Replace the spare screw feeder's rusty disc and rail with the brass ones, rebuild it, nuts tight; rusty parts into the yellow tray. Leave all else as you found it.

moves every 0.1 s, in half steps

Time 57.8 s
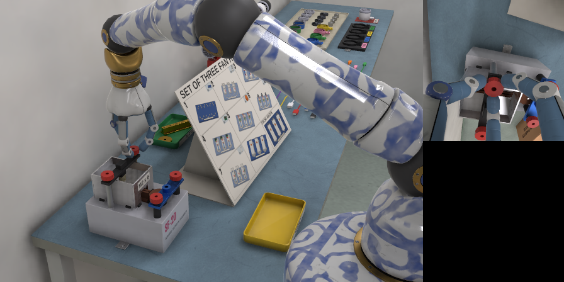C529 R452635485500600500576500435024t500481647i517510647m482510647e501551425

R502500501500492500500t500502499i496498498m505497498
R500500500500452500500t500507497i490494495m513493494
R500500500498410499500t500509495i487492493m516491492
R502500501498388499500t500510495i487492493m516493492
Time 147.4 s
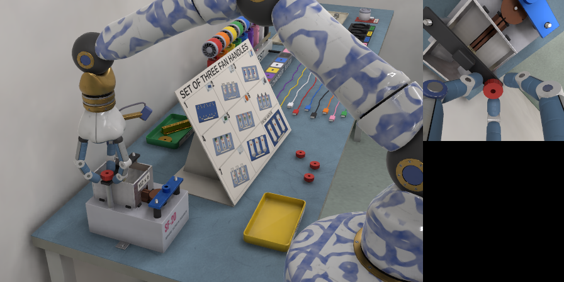C529 R443636461500600500494500400031t500476646i520512647m480512646e516544442

R500500500501618498500
R500500500502618501500
R500498500502618501500
R501500498500620500500
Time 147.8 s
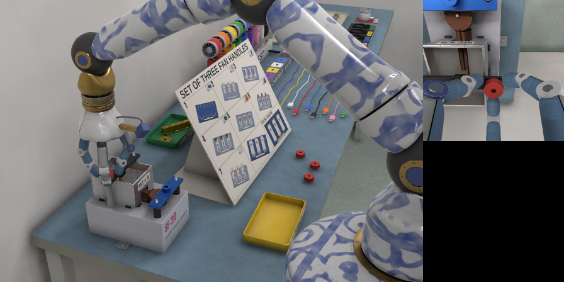C529 R442636461500600500415500447031t500477646i520512647m480512646e513542436

R500500500500620500500
R500500500502618501500
R500498500502618501500
R500500500500620500500
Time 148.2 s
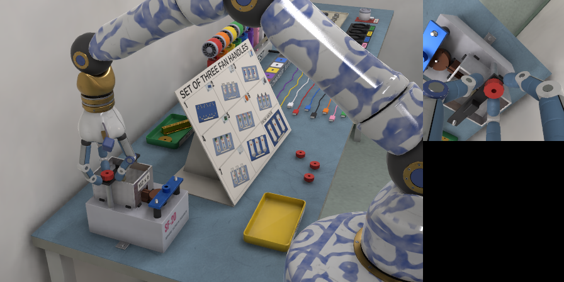C529 R442636461500600500402500519031t500477646i520512647m480512646e510541431

R500500500500620500500
R500500500502618501500
R500498500502618501500
R500498500502620501500
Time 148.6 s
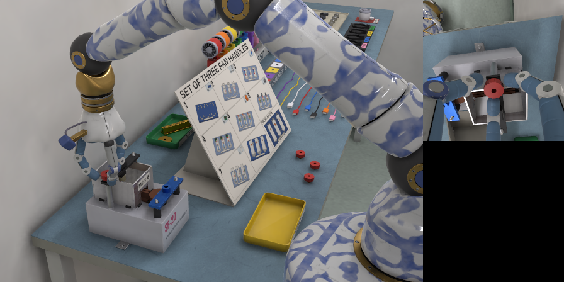C529 R442636460500600500460500592031t500477646i520512647m480512646e508542426

R500500500502620501500
R501500498502618501500
R501500498502618501500
R500500500502618501500
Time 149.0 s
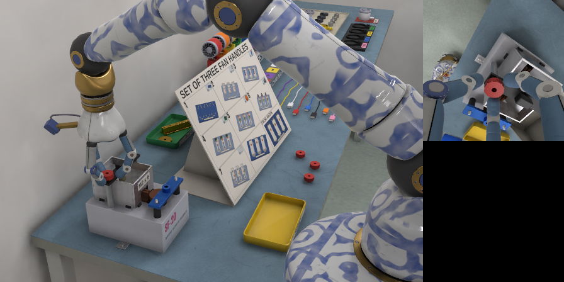C529 R442636460500600500533500594031t500477646i520512647m480512646e505542420

R500500500502620501500
R500500500502620501500
R500500500502618501500
R500500500501618503500
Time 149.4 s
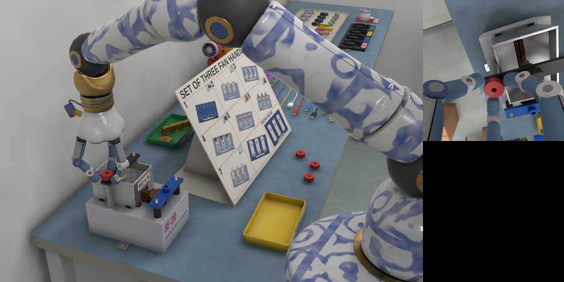C529 R442637460500600500597500526031t500477646i520512647m480512646e502544415

R500500500502620501500
R501500498502612501500
R500498500500572500500
hold
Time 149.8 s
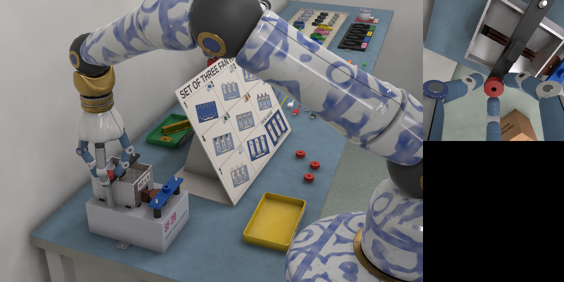C529 R442637460500600500589500455031t500477646i520512647m480512646e500546411

R501500503500504500500
hold
Rt500502500i497498500m502499500
Rt500505500i495497500m503498500
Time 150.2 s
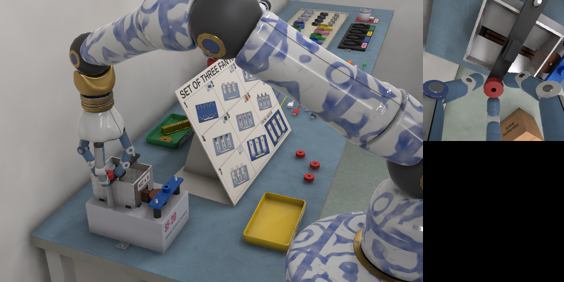C529 R442637460500600500588500453030t500477646i520512647m480511646e500546411

Rm503498500
R500500500500498500500t500505500i495497500m503498500
Rt500499500i499500500m504498501
Ri500500499
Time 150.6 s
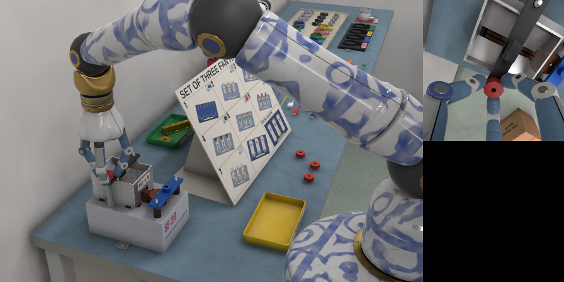C529 R442637460500600500589500454023t500481647i517510648m483510647e500546411

R500500500500492500500t500504499i495497498m502499499
R502500501500454500500t500510497i488493495m508495495
R502500501500410500500t500510496i487492494m509495494
R500498500498386499500t500510495i487491493m512494493
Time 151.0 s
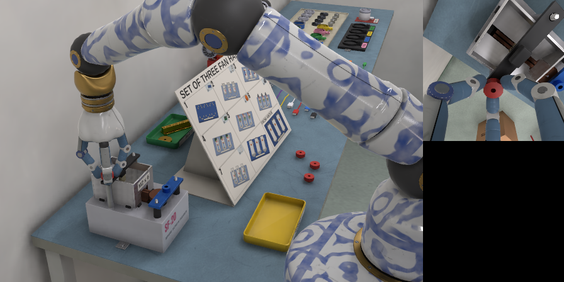C529 R442637461500600500599500484021t500482647i515510647m484508646e501545413

R501498498498382499500t500511495i487490492m514494493
R500498500498382499500t500513494i485489491m515494492
R501498498498380499500t500514494i483488490m517493491
R500498500498380499500t500514493i482488489m517492491
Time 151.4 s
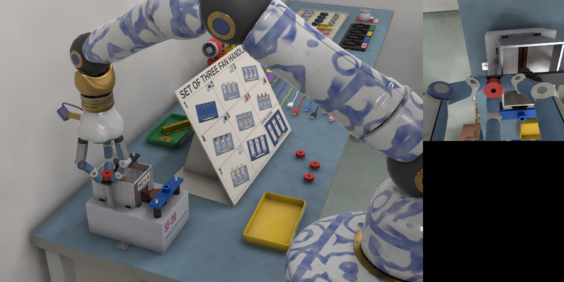C529 R442637460500600500577500564020t500482646i515510647m484508646e504543418

R501498498498382499500
R501498498500382500500
R501498498500380500500
R502498501498380499500
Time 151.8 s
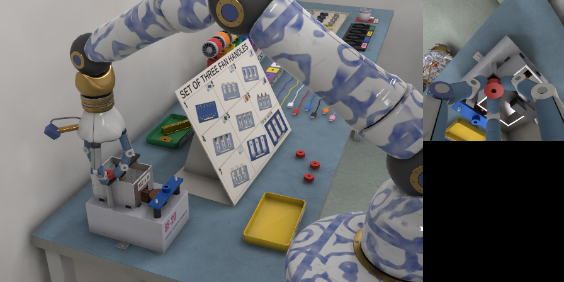C529 R442637460500600501502499600020t500483646i515510647m484509646e506542423

R502498501498382499500
R500498500498382499500
R500498500498380499500
R500498500498380499500
